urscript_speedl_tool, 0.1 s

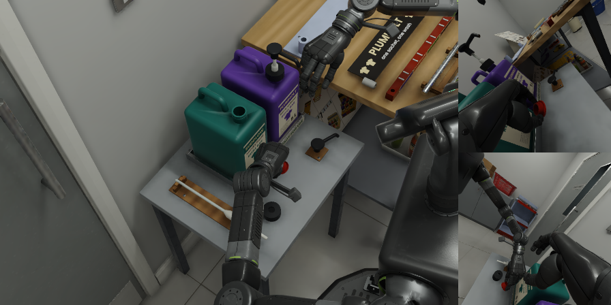R 122 1034 859, -28 88 -37, -65 -46 -61, 50, tips 15 15 124, 24 79 126, 6 79 125, -9 41 66, -22 40 59. L 29 1291 805, 7 95 31, -43 31 -85, 14, tips 15 -27 124, 15 -67 125, 7 -44 65, -10 -42 57, -22 -41 52. Base. Camera 1397, -7 83 55, 100 8 0

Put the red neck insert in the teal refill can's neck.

speedl(in_tool([0.000, 0.000, 0.000, 0.00, 0.00, 0.00]), a=5) # right
rq_move(123) # right
set_thumb([0.000, 0.000, 0.000]) # right
set_index([0.000, 0.000, 0.000]) # right
set_middle([0.000, 0.000, 0.000]) # right
set_ring([0.000, 0.000, 0.000]) # right
set_little([0.000, 0.000, 0.000]) # right
speedl(in_tool([0.032, 0.017, -0.056, 0.33, 0.54, -0.35]), a=5) # left
rq_move(255) # left
set_thumb([0.000, 0.000, 0.000]) # left
set_index([0.000, 0.000, 0.000]) # left
set_middle([0.000, 0.000, 0.000]) # left
set_ring([0.000, 0.000, 0.000]) # left
set_little([0.000, 0.000, 0.000]) # left
set_base([0.000, 0.000, 0.00])
